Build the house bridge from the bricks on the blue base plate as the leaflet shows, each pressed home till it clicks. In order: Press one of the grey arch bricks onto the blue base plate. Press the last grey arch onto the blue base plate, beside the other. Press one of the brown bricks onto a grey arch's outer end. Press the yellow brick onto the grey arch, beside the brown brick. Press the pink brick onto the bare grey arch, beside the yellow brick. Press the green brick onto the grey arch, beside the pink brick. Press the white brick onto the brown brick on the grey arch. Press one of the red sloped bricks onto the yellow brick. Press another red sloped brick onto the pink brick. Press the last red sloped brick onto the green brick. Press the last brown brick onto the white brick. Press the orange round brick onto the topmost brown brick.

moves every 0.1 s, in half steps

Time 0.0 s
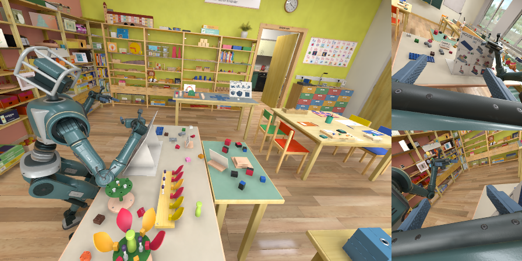C526 R401607507447508584585511552110e397653417 L336604591593507464466477409110e253660577

R500500500500500500480
R501492502500502500500
R504478507497504499500
R511454514493510500500
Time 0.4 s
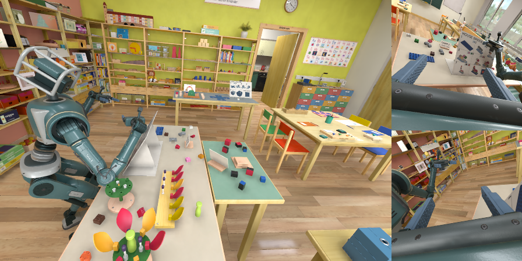C526 R401604508448509585585511551091e399651417 L336604591593507464466477409110e253660577

R517430520490516499500
R520412523488518500500
R502502499500500500500
hold
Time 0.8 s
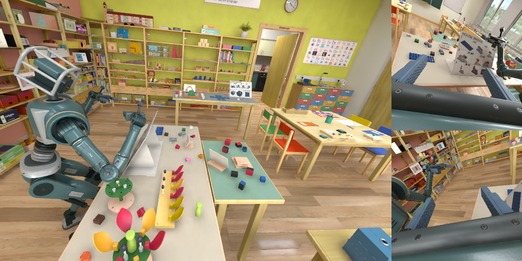C526 R403597510453512587588513546090e404645418 L336604591593506464466477409110e253660577

hold
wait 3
B500501500
B501503499
B502506498
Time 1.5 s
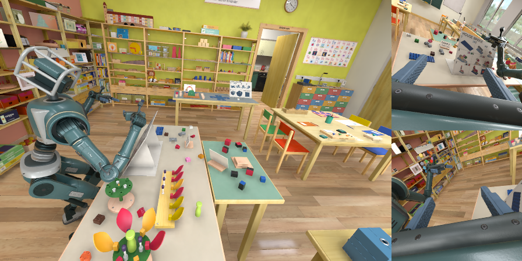C526 R403597510453511588588513546090e403645418 L336604592593507464466477409110e253660577

R498500501 B502509496
B503512495
B504515495
B504517494
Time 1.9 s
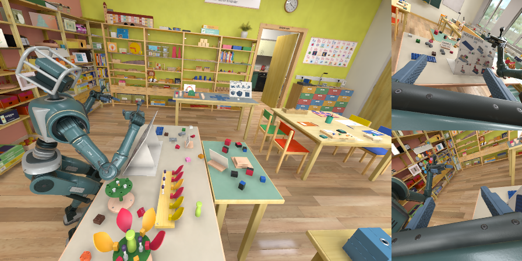C526 R401597514454511588589513544090e400645421 L335604597592507462464477409110e252660583

B505520493
B506522492
B506524491
B507526490
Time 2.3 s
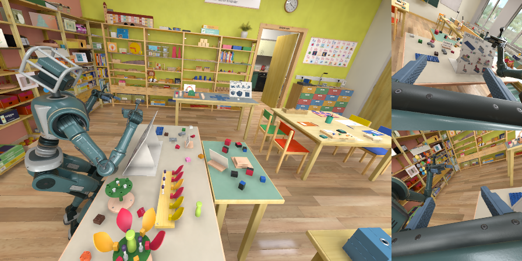C526 R397597521457511589590513542090e394645428 L333604605591507460462477410110e250660593

B508528490
B508530489
B508532488
B509534487
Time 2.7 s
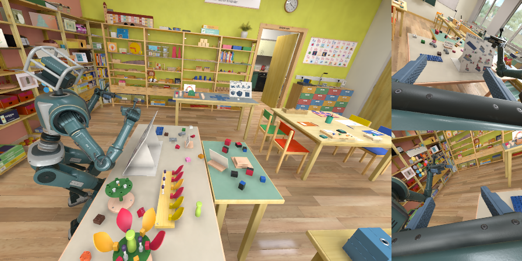C526 R392597530460511591591513539090e387645437 L331604617590507457459478412110e248660607

B509535487
B510536487
B510537487
B510537486
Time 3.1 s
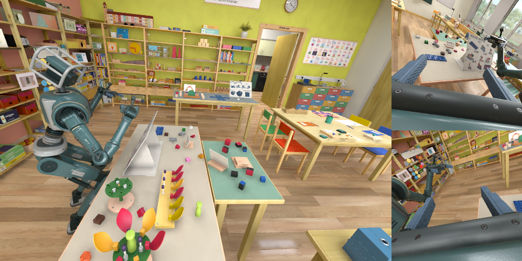C526 R387597542463511592593513535090e378645448 L330605631588507453455477413110e246660624

B510537486
B510538486
B510539486
B511539486
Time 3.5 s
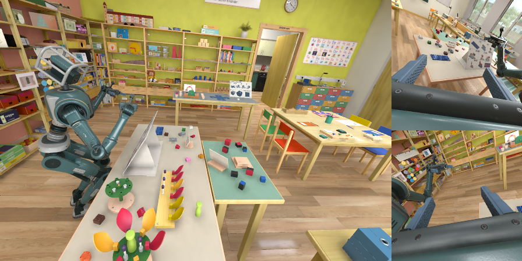C526 R382597554468511594594513531090e369645461 L329604645586507449451477416110e245660642

B511538486
B510537486
R500500500 B509537486
B509536487
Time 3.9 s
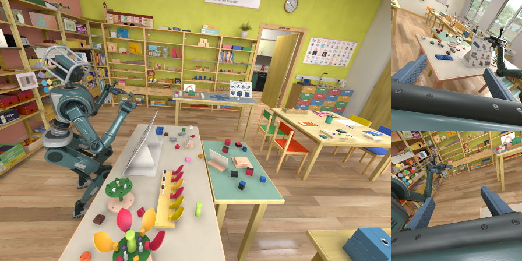C526 R378597566472511595596513527090e360645474 L329604659583507445448477418110e245660660

B510535487
B509534488
B509532488
B508530489
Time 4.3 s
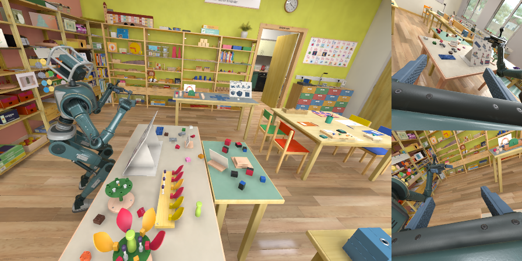C526 R375597575475512596596513524090e353645486 L329605671582506443445477419110e245660676

B508529489
B507527490
B506525491
B506522492
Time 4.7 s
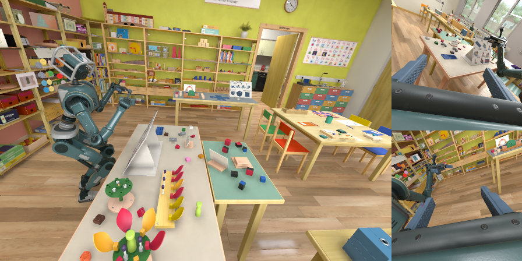C526 R372597585478511597597513520090e348645495 L329604682580507440442477421110e246660689

B505520493
B505517494
B504515494
B503512495
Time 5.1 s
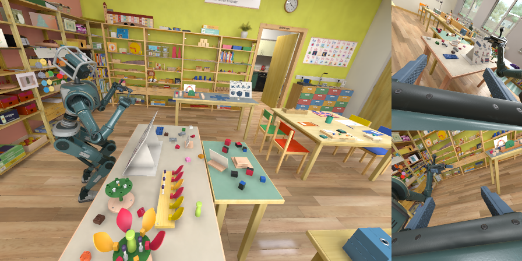C526 R371597590480511597597513519090e345645502 L330605688579507438441477422110e247660698

B502510496
B502507498
hold
hold
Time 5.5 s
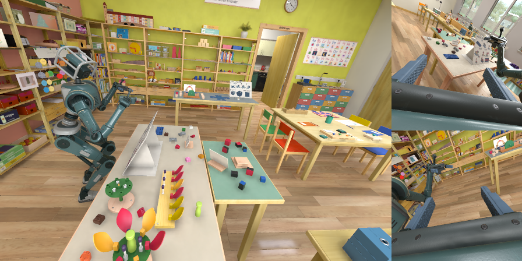C526 R371597593481512597598513518090e344645504 L330605690578507438440477423110e247660701

hold
hold
hold
L509506511502496503480
L521516522504492507500
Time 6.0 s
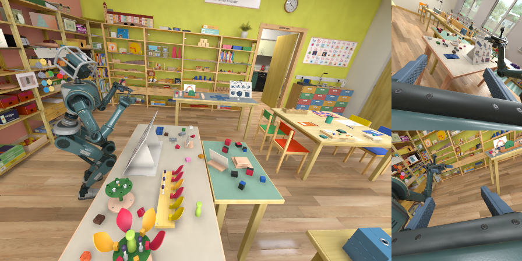C526 R371597592481511597598513518090e344645504 L331605691579508439442477422107e247660701

L538528540508486512500
L552538555511480517500
L560546566513478520500
L558550572514476522500
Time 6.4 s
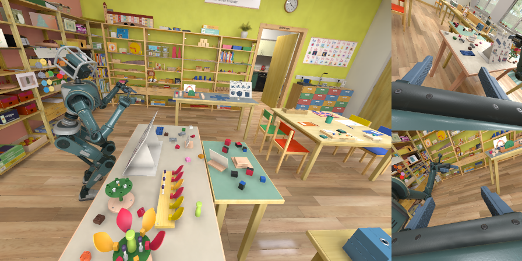C526 R371597592481511597598513518090e344645504 L342613702584521451455477414090e248655707

L558552575516476521500
L557552573516476521500e521474522
L553550571514476522500e526478519
L547546565512476518500
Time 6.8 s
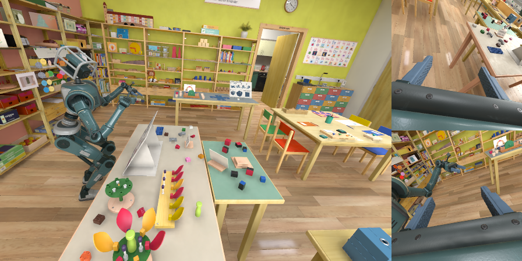C526 R371597592481511597598513518090e344645504 L354624718586540469475482405090e252649712

L533534550509482513500
L521520532507490510500
L510508515505494504500
hold
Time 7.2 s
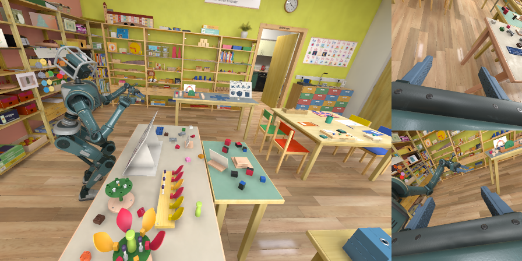C526 R371597592481511597598513518090e344645504 L359629726586548480485485402090e255646714

L500500500500500500500
hold
hold
hold
B500501497
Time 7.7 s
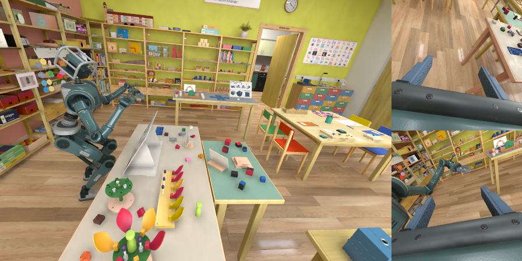C526 R371597592481511597598513518090e344645504 L359629726586548480485485402090e255646714

B501504490
B503507483
L500502500 B504510477
B504513471
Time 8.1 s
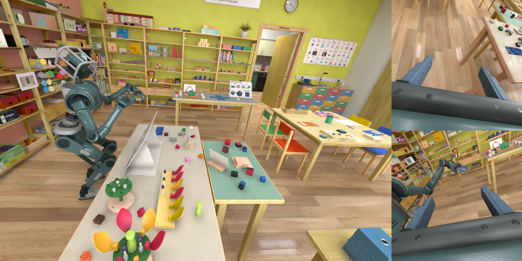C526 R370597590485511598598513513090e339646503 L365629725585548476481485403090e261646717

B505516464
B506518458
B508521452
B509523447
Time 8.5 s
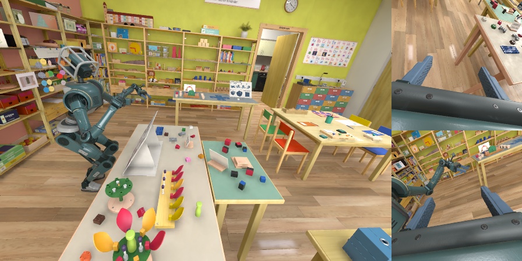C526 R368597585498511599599513501090e327646503 L381629719581548465468485406090e276646725

B509525441
B510527438
B511529433
B512530429
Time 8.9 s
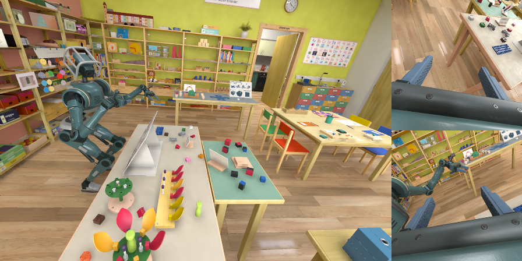C526 R364597577517511598597513482090e308646505 L402629706573548450451485414090e300646732

B512532425
B513533423
B513534421
B513534420
